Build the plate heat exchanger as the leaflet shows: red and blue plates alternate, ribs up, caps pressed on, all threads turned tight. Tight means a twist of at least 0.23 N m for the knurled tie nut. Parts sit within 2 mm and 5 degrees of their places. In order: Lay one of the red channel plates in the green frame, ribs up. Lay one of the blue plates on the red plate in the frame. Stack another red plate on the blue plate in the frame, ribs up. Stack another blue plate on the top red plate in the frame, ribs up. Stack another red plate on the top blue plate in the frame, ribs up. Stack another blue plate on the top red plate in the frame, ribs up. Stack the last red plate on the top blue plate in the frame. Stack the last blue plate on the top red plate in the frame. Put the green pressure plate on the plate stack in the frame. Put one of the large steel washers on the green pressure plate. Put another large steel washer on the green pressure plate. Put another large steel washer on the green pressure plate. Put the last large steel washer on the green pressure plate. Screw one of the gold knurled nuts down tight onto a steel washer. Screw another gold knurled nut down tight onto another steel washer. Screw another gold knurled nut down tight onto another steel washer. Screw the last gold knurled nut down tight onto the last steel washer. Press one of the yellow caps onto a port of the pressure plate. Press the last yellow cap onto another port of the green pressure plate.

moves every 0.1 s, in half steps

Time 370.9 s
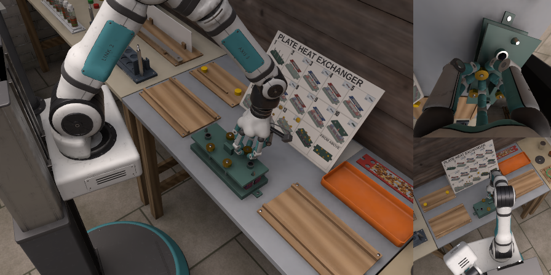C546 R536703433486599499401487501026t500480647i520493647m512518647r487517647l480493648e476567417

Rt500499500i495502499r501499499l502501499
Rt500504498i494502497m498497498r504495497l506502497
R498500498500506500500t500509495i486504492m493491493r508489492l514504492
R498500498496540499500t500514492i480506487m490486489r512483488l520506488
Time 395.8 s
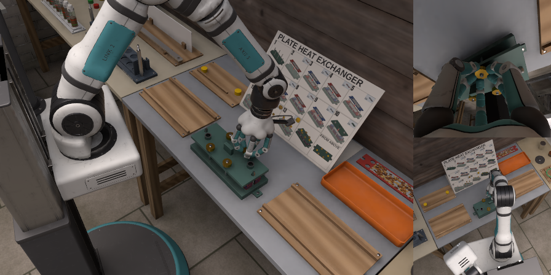C546 R536702433487599499428489432024t500479646i520500646m512515646r485513646l480495647e476566417

R498496500508456501500i500499499m500500499r500501499l500500499
R498500500510422502500t500496500i503499500m502502500r498503500l497499500
R500500500512406500500i504498499m503503500r498504500l496498500
R498498500514404500500i504497500
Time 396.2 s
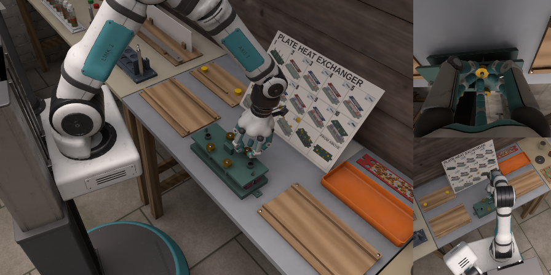C546 R537702433487599499470495405028t500476645i522499645m513516645r484514646l479494646e476566417

R498498498514404502500t500500501i502498500m502502500
R499498496512404502500t500500501i502496501m502503501r499504501l497499500
R498500498512404500500t500499501i501496501m501503501r500505501
R498500500514404500500i501496501m501503501l498499500
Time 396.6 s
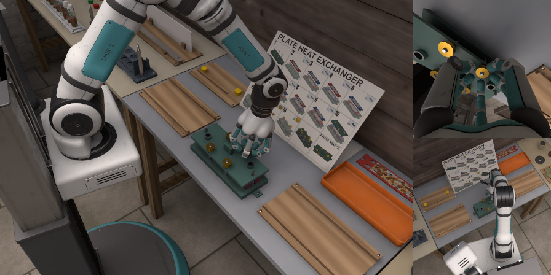C546 R536702433487599499542504409033t500475646i524495645m515519646r484518646l476493646e476566417

R498498498514404500500i501497501
R500498498514406500500t500499500i501498501
R500498498512406502500
R498498498512404502500m500501500
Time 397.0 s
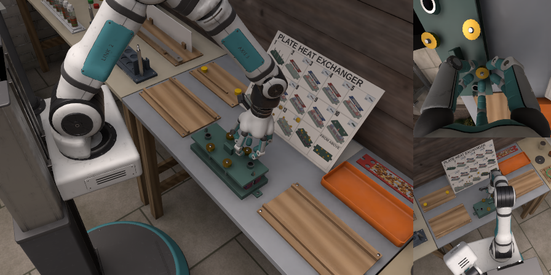C546 R537702433487599499591512461036t500474647i525493646m515520646r484521647l475492646e476566417

R498498500514404500500
R498498500514404500500
R498498498512404500500
R498500498512410500500
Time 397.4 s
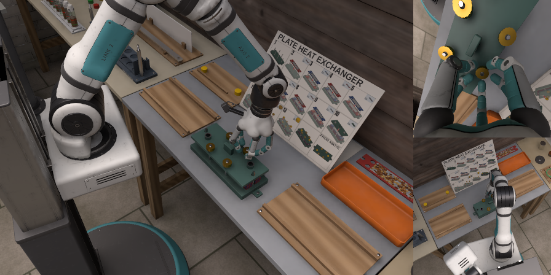C546 R536702433487599499593513533036t500474647i525492647m515521646r484521647l475492646e476566417

R498506498510432502500
R498512498506458501500
R500508500502480500500
hold
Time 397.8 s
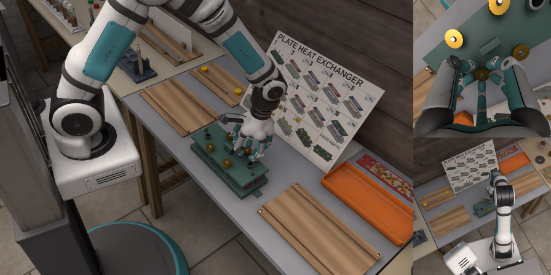C546 R536704433486599499575511565036t500474647i525492647m515521646r484521647l475492646e477567417

hold
R498498498t500502500i498500500m499499500r502499500l502500500
Rt500505500i494501500m497496500r504496500l505501500
Rt500509500m495493500l508502500
Rt500505500m498496500r503496500l505502500
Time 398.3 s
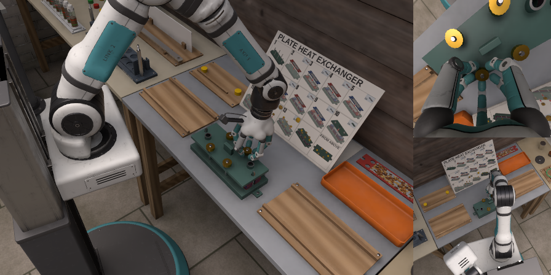C546 R536704433486599499575511565029t500478647i521493647m513518647r487518647l478493647e477567417

Rt500505500i495502500m497496500r503496500l505502500
Rt500500499i495502500m500499500r502498500l501500500
Rt500506497i492503496m495493496r505493496l508503496
Rt500512494i485505491m490487491r510487491l516505491
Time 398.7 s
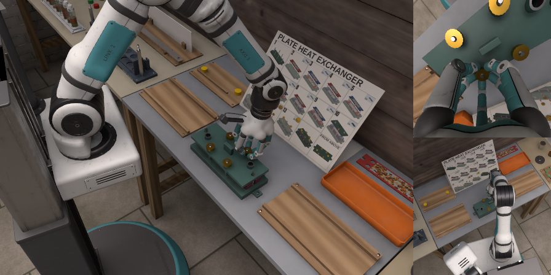C546 R536704433486599499575511565023t500481646i519494647m511516646r488516647l481494647e477567417

Rt500516491i480507486m487482487r513482486l521507486
Rt500515492m488484488r513483487l520506488
hold
hold
R500496498494542499500
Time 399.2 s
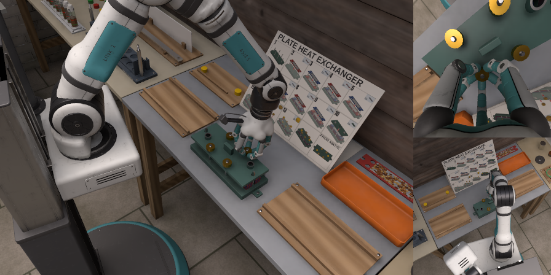C546 R536704433486599499578511562021t500482646i517493646m511515646r489515646l482495646e477567417

R500496498490584498500
R498496500488598498500i482510488m486485489r510484489l520503489
R498496500486600500500i482512488m483488489r507482490l520498489
R500496500486600500500i484514488m479490488r503480489l521493489
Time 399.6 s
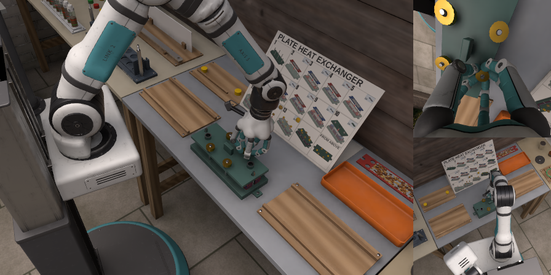C546 R536704433486599499599513492021t500483646i513489645m517508645r496519645l482500645e477567417

R502496498488594498500i487516490m477493489r500478490l521491489
R501496496492560499500i490518491m476497490r497476489l523490488
Ri491519491m475499490r496475489l524489488
Ri492520491r495474489l524489487
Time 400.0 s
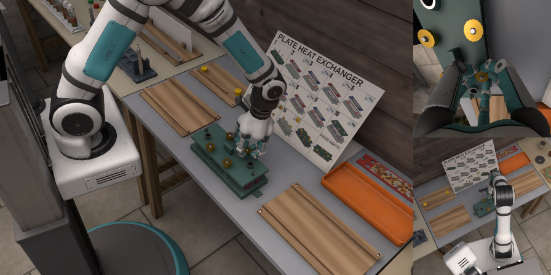C546 R536704433487599499590512458020t500483646i513489644m516507644r496519645l481497646e477567417

hold
R498498498500500500500t501514492i492520492
hold
Rt501513492i491516492m478498490l525497486
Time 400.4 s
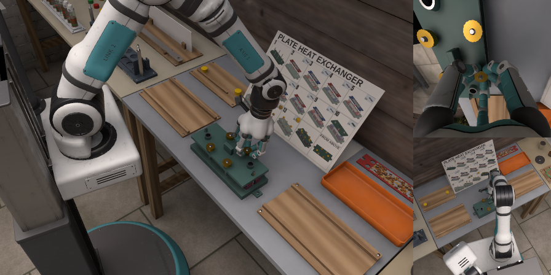C546 R537704434487599499591511459019t500483646i515495644m513510644r492518646l481491647e477567418

Rt501514492i491513492l524499486
Rt501512493i492510493m485494492r501478489l521501488
Rt500505498i497504498m494497498r502492497l509500496
Rt500499500i500499500m500500501r501500500l500499500
Rm500501500r499500500l500499500
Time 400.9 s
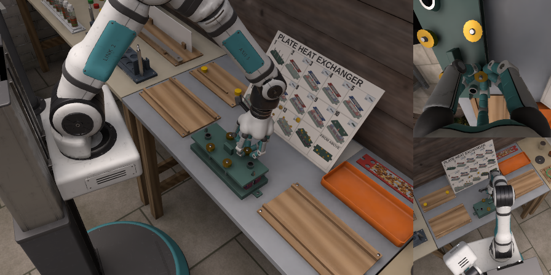C546 R536704434487599499590511459021t500482646i516495645m514510645r492519646l480492647e477567418

Rt500499500i501500500r498500500l499499500
Rm499502499
Rt500498499i502501499m500503499r498501499l498499499
Rt500496499i504500499m501505499r496503499l496498499
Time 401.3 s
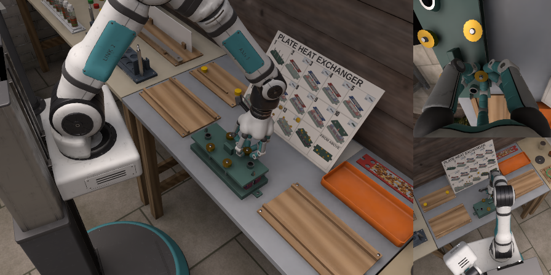C546 R536704433487599499590511458026t500480646i518494645m516512644r490520646l479490646e477567418

Rt500495499i505500499m500505500l497499500
Rt500498500i504500500m500505500r498502500
Rt500499501i501500501m500502501r500500501
Rt500499501i501499502m500502501r499499501l500501500
Ri502499502m499503502r498498501l500502500
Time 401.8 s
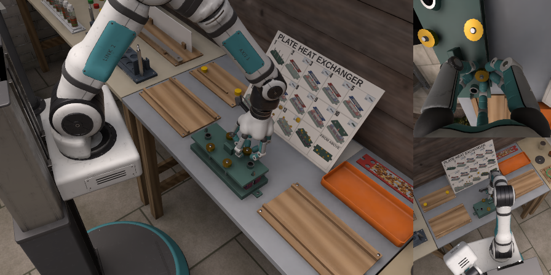C546 R536704433487599499590512458033t500476646i522493645m516517645r487522646l476490647e477567417

Ri502499501
Rt500499500
hold
R498484500500502500500r499500500
R497466506
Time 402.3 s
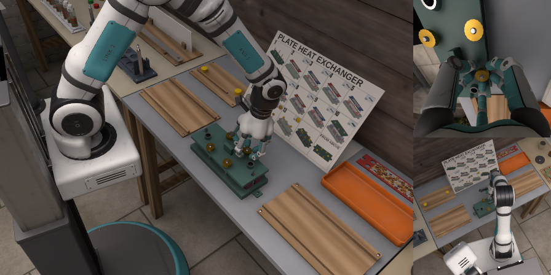C546 R536703433487599499590512458034t500475646i523493646m515519646r486521647l476491647e476567417

R491454529500502498500m500501500
R482452558t500499500i502499500m501502500r499501500l499500500
R476464581500502498500
R474478595502502498500
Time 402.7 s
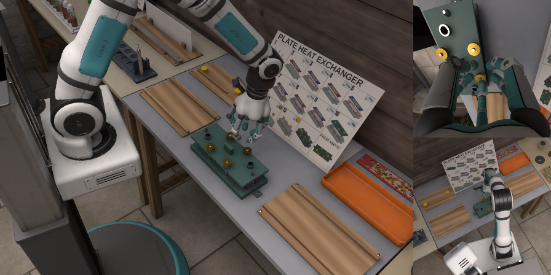C546 R533694445488599499589510457036t500474646i524492646m516521646r485521647l475491647e470563420

R473488599502502498500m500501500
R473494599501502496500
R473498599
R473498599502502498500
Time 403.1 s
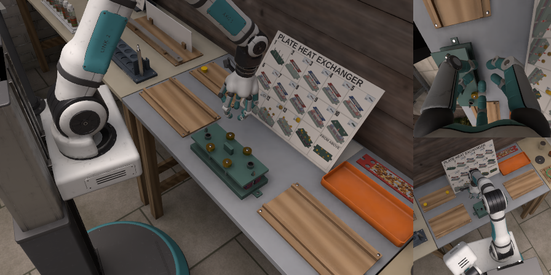C546 R528692468490600499589508455037t500474646i525492646m516522646r485521647l475491647e467564428

R473498599503502496500
R472498597503502496500
R472498597503502496500
R473498599
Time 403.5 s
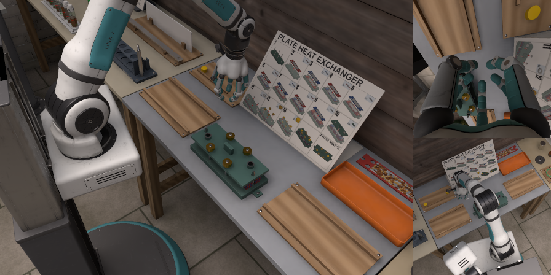C546 R522692490493600499589506454037t500474646i525492646m516522646r485521647l475491647e466567438

R473498599502502498500
R474498597502502498500
R474496597501502496500
R473496599501502496500
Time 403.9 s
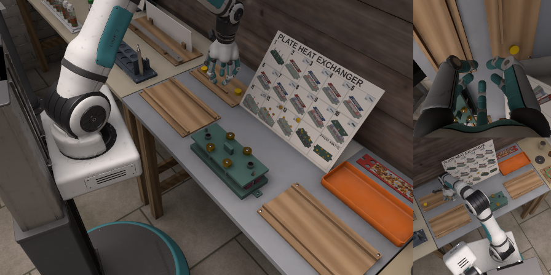C546 R516692513495600499588504453037t500474646i525492646m516522646r485521647l475491647e465572448

R471498599503502496500
R473498599
R474500597502502498500
R474504597501502496500
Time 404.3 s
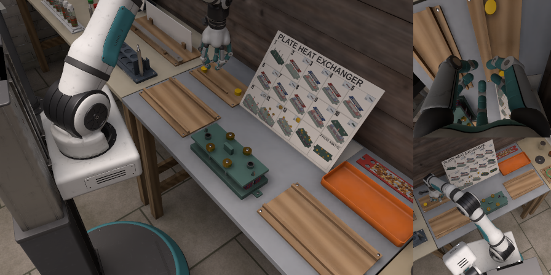C546 R510692535497600500587503451037t500474646i525492646m516522646r485521647l475491647e464580460

R472512597501502496500
R472522595503502496500
R478538581
R483554566502502498500
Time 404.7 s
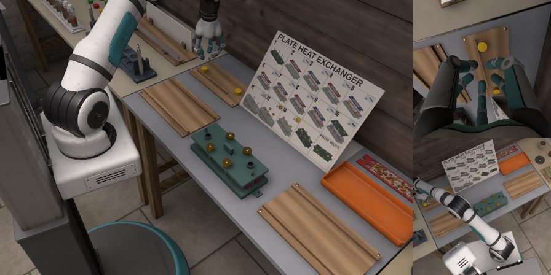C546 R505698556499600500587501450037t500474646i525492646m516522646r485521647l475491647e463594473

R489554539
R494544513
R498522500
R500506498
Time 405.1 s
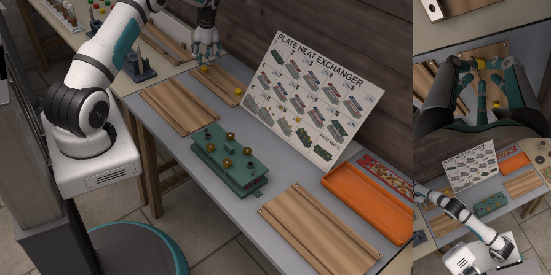C546 R503708562499600500586500450037t500474646i525492646m516522646r485521647l475491647e464602478

R500498498
hold
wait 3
R499496496
hold
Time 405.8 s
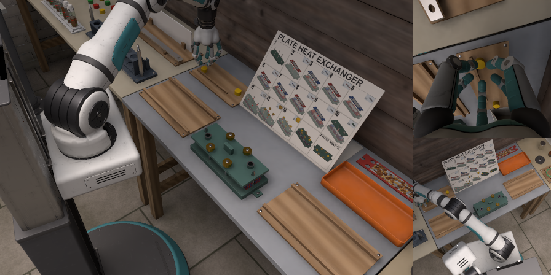C546 R504708562500600501586501450037t500474646i525492646m516522646r485521647l475491647e464602478

hold
hold
R496508497t500501500i498500500m499499500r501499500l501501500
R493518495498498498500t500503499i497501499m498497499r503496498l504502498
R493526495t500501500i500500501m500499500r501499500l501501500
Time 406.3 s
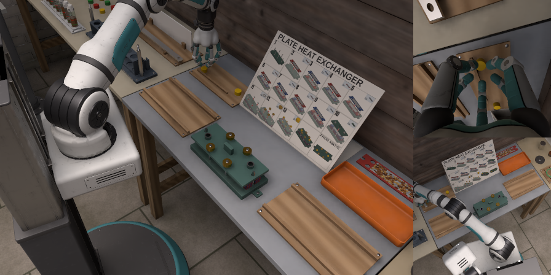C546 R503710561500600500587500450035t500475646i524492646m515521646r485521646l476492646e463603478

R494528497t500502499i498501499m498498499r502497499l503501499
R496526497t500505498i493502497m495494497r504494497l507502497
R498518498t500499501i500500501m500500501r499501501l499500501
R498508498i501500501r498502501
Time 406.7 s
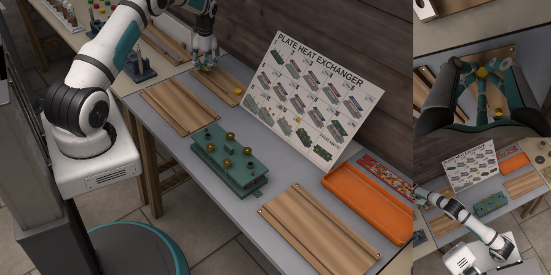C546 R502716561501600500587499450026t500478645i520493645m512517645r488516645l481494645e464605479

hold
hold
Rt500504500i497501500m498497500r502498500l503501500
Rt500506500i496501500m497496500r503497500l505502500
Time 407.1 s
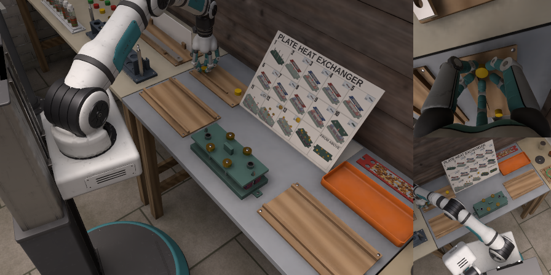C546 R502716561501600500587499450033t500475647i523493646m514519647r486520646l477493647e464606479

Ri496501500m497496500l505502500
Rt500506500i496501500m497495500r503496500l506502500
Rt500506500i496501500m497495500r502496500l506501500
Rt500501499i495501500m499499499r502496500l501500499
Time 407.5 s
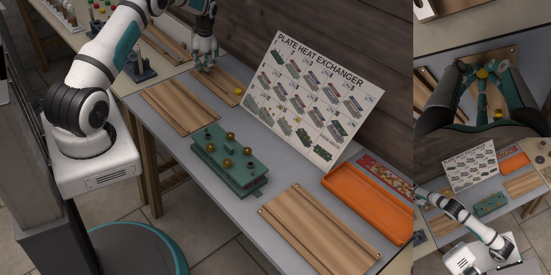C546 R502716561501600500587499450023t500482648i519494647m512516648r489516647l482494648e464605479

Ri497501500r499500500l501500499
Rt500506497i495502497m495493496r504495497l508503496
Rt500509496i493503495m493491495r505493495l511503495
Rt500508497m494491496
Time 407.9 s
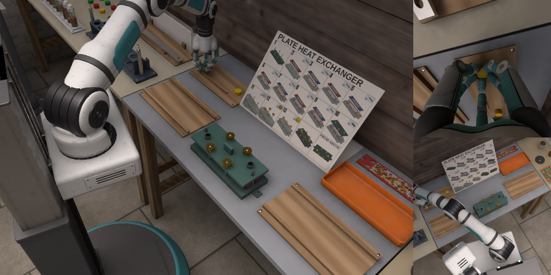C546 R502716561501600500587499450019t500483647i516495646m510515647r489515646l483495647e464605479

R504500499i494502497
R515500505
R523502508r503496498
R525504508t500504498i494502497m495494496r504495497l508503496
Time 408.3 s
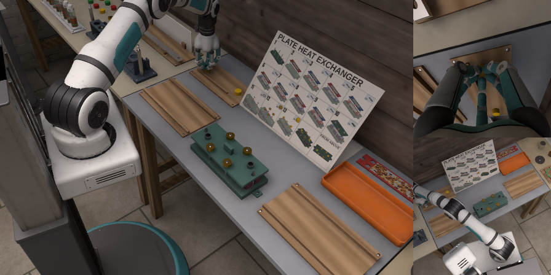C546 R505715563500600500587499450013t500487645i514495645m509512646r491512645l485495646e465608480

R519504505t500502499i496502498m496495497r503497498l507503497
R510504500t500497500i501500499m500500498r500501499l501501498
Rt500491501i507498501m504506500r496506501l494499500
Rt500489502i509498502m505508501r495508502l491498501
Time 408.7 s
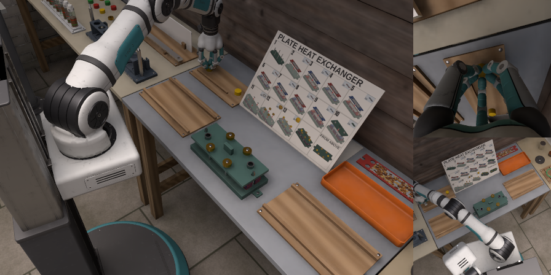C546 R508716564500600500587500450015t500485644i515495644m509512645r491513644l485495645e466611480

Rt500488503i510497503m505509502l490497502
Rt500492501i505499501m503505501l492497501
R498496498t500498500l497499500
Rt500501500l500501500
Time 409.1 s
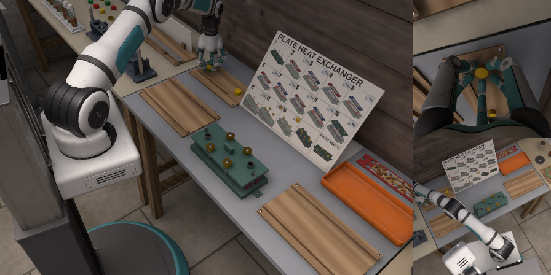C546 R508716564500600500587499450034t500474647i524493647m514520646r486520646l475492646e466611480

R498500498l501501500
R500504498
R500506498t500503500i497501500m498498500r502497500l503500500
Rt500505500i495501500m498496500r502496500l505501500
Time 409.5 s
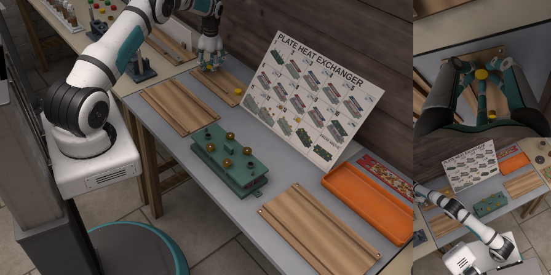C546 R508718564501600500587499450032t500476647i523493647m514520646r486520647l476493646e466611481

R498498498t500505500m498496500r503496500
Rt500505500i495501500m498496500r503496500l505502500
Rt500506500i495502500m497496500r503496500l505502500
Rt500501500i499500500m499500500r501499500l501500500
